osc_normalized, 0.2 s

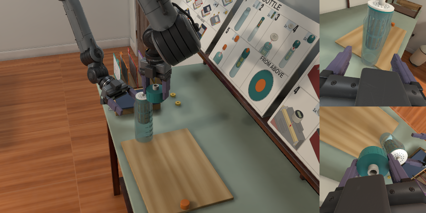R 189 -138 256, 0 0 -100, -71 71 0, 66. L 121 -4 128, 46 -83 -31, -87 -49 0, 94. Base. Camera -94 -1202 920, 22 81 -55, 96 -27 0

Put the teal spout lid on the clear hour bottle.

[-0.147, 0.237, 0.067, 0.010, -0.004, 0.339, -0.18, 0.000, -0.002, -0.002, -0.002, -0.002, -0.005, -1.00, 0.000, 0.000, 0.000]
